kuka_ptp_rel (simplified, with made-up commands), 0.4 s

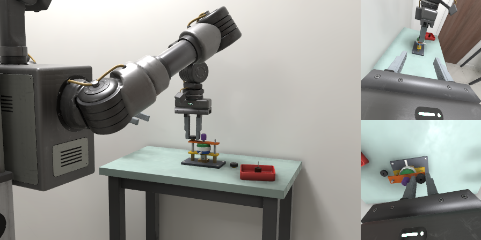R joints 121 24 -121 93 -72 28 144, 561 -227 92, 0 0 -100, -20 98 0, 24. L joints 105 29 -124 107 15 9 -88, 540 -36 132, 11 -96 -26, -99 -11 0, 70. Torso joints 562. Base. Camera -719 -887 379, 86 48 -16, 48 -87 1

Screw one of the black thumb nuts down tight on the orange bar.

R: PTP_REL {A1 -1.05, A2 0.48, A3 2.18, A4 -0.34, A5 -2.04, A6 -0.85, A7 13.58}
R: GRIP(0.0)
L: PTP_REL {A1 0.06, A2 0.04, A3 0.01, A4 0.06, A5 -0.01, A6 -0.01, A7 0.03}
